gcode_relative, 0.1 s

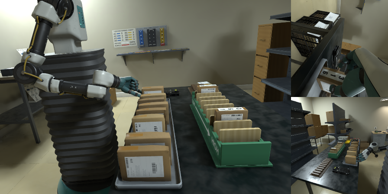R 357 -168 814, 84 -8 -53, 10 100 0, 30, tips 15 15 125, 15 77 125, 6 43 74, -9 40 66, -21 39 59. Base. Camera 400 -1098 1093, -1 95 -31, 100 -1 -9

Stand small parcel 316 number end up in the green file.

G91 G1 X4.7 Y-0.2 Z-2.6 A0.0 B0.0 C-0.2 S29.0
M100 (thumb) 0.0 3.0 -0.5
M100 (index) 0.0 -2.0 0.0
